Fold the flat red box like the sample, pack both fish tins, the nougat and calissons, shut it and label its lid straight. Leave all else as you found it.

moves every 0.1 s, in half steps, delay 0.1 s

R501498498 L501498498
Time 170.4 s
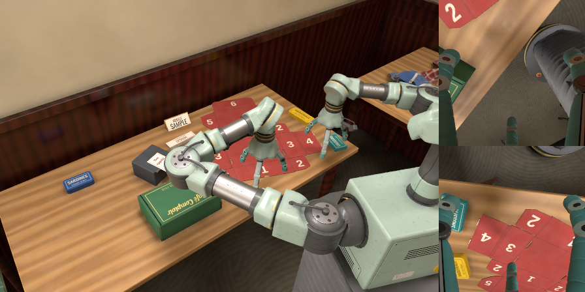C542 R598722509500600500403500477142t500418647i571541647m429541647e666664490 L533710455500600500597500523142t500582647i571459647m429459647e478666416

hold
hold
hold
L504496498
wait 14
B503498503
B510492511
B520483522
B530474533
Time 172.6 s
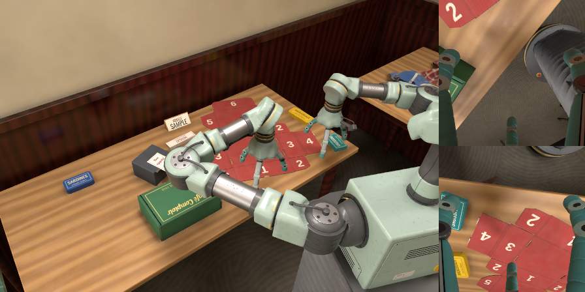C542 R597721509500600500403500476142t500418647i571541647m429541647e666664492 L533709455500600500597500524142t500582647i571459647m429459647e478666416

R508502506 B539468543
B546463550
B550460554
B551459556
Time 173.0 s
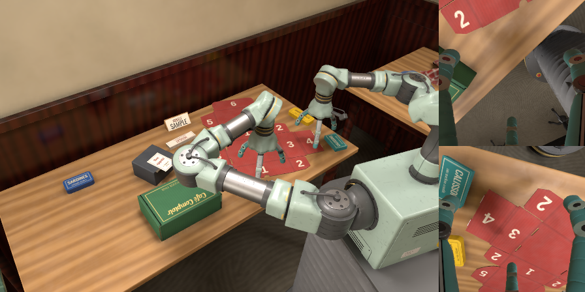C542 R591722525500600500406500465142t500418647i571541647m429541647e661665515 L533709464500600500594500535142t500582647i571459647m429459647e483666418

L500498494 B551460555
B548462552
B543466547
B535471539
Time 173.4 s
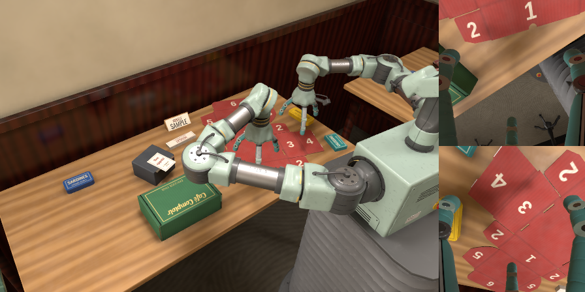C542 R578722544500600500413500451142t500418647i571541647m429541647e649664545 L531710475500600500587500550142t500582647i571459647m429459647e488666421

B527478530
B517486519
hold
hold
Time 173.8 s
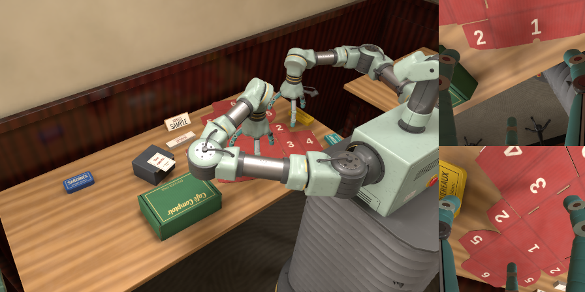C542 R570722555500600499418500443142t500418647i571541647m429541647e640664562 L528710481500600500582500557142t500582647i571459647m429459647e491666423

hold
hold
hold
hold
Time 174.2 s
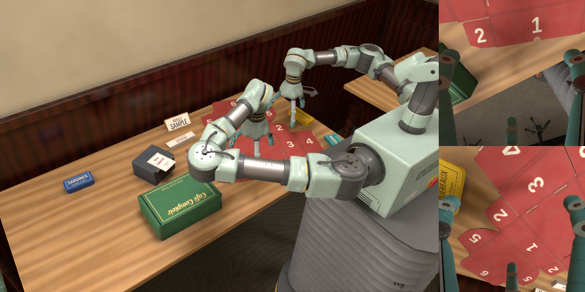C542 R569721553500600500418500443142t500418647i571541647m429541647e639664562 L528709479500600500582500558142t500582647i571459647m429459647e491666423

hold
hold
hold
hold
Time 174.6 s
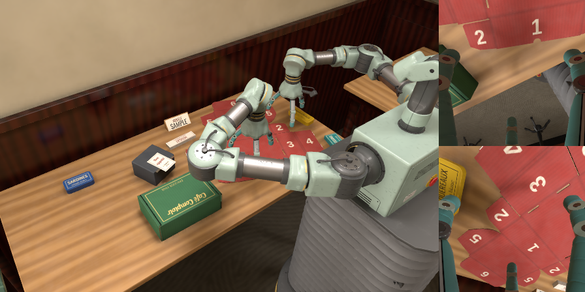C542 R569722554500600500418500443142t500418647i571541647m429541647e639664562 L528710481500600500582500558142t500582647i571459647m429459647e491666423

hold
Rt500501500i499500500m501500500 L502498504500496500500t500499500i499501500m501501500
R502500510499502502500t500509500i492496500m508496500 L501500530504472495500t500491500i492505500m508505500
R499500520499506504500t500512500i490494500m510494500 L501502558507444488500t500488500i490506500m510506500
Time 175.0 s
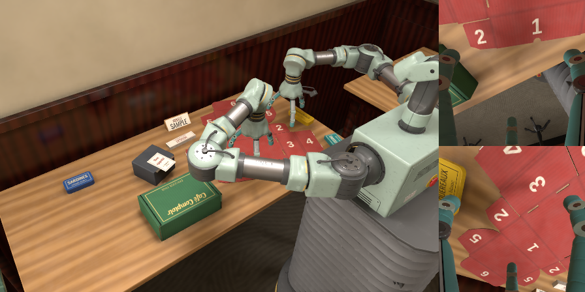C542 R569722554500600500418500443142t500418647i571541647m430541647e639664562 L528710480500600500582500558142t500582647i571459647m429459647e491666423

R497502531498508506500t500511500i491494500m509494500 L499504582511420483500t500489500i490505500m510505500
R496504539499510507500t500507499i491495499m509495499 L500506594514408480500t500492500i491505500m510505500
R497506541499512507500t500506500i491495500m509495500 L500506597514404480500t500494500i490505500m510505500
R497506544499512507500t500505500i491495500m509495500 L500506597514404480500t500495500i490506500m509506500
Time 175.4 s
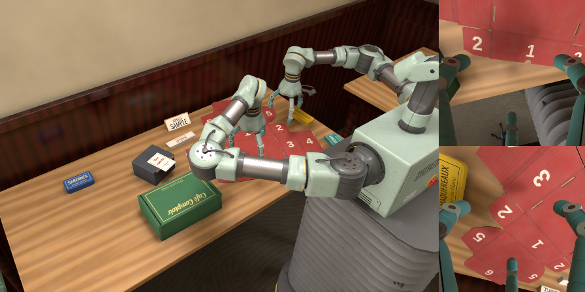C542 R568722558498600499416497446119t500432647i558534647m442534647e640665562 L528711492507600507553491584119t500568647i558466647m442466647e492671429

R496506549496514507500t500506500i490494500m510494500 L498506595511404478500t500495500i491506500m509506500
R496506551496514507500t500507500i490494500m510494500 L497508597509404474500t500493500i490506500m510506500e522562558
R495508553498514509500t500508500i490494500m510494500 L497512597506406468500t500492500i490506500m510506500e525564557
R493510552498514509500t500508500i490494497m510494497 L499514598504406464500t500491500i496502500m504502500e529566558
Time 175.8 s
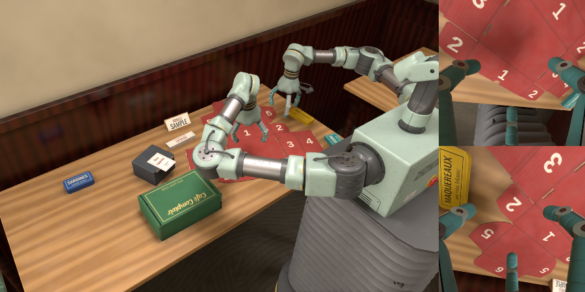C542 R567724566494600498412493453095t500440647i546527647m454527647e641668563 L527712509513597519499481598095t500560647i546473647m454473647e495679437

R493512552498514509500t500508500i490494493m510494493 L498514595504408461500t500492500i496502500m504502500
R494514550498514509500t500508500i490494489m510494489 L498512595504408461500t500492500
R494516550498514509500t500509499i491495489m509495489 L498514595502410460500t500503500
R494516550497514510500t500512493i496498494m504498494 L498516595501410459500t500495499i489506498m511506498
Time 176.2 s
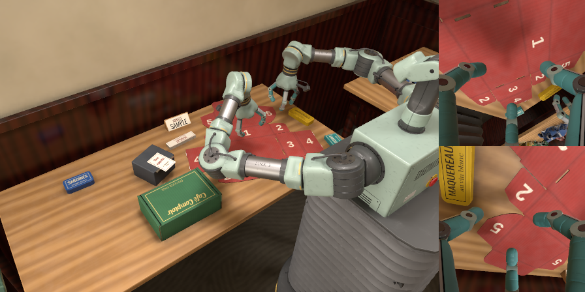C542 R565726576489599497409488460068t500450647i533519640m467519640e641670563 L526714526520593530445486582079t500550647i540477647m460477647e499690447

R494518547495514509500t500512490i497498497m503498497 L500518594499412455500t500496500i499500500m501500500
R495518543496514507500t500512488 L500520594496414452500t500495500e547546555
R496520539498512506500t500510496i493496496m507496496 L500522594494416448500t500498500e552542559
R496520536498510506500t500498501i499500499m501500499 L497526594494418445500i502499500m498499500e547532553
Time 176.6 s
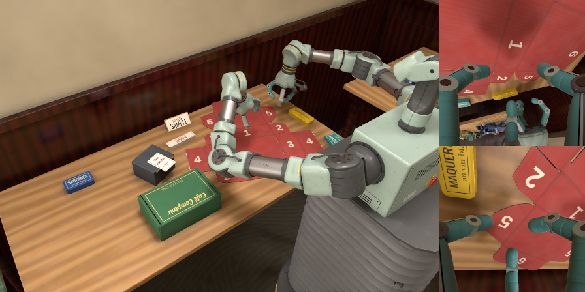C542 R564730584483599495407483468049t500466637i527516633m473516633e640673562 L526718543525587541410505544072t500546647i537478647m463478647e506698456

R497522531498508506500t500499499 L498528592494418442500e550530552
R498522527498508506500t500502498i497498499m503498499 L497530594494420442500e547522550
R498522522499506504500t500509496i490494495m510494495 L498536592494430451500e553520555
R499522517500506503500t500501498i502501501m498501501 L499546588495442459500e556516558
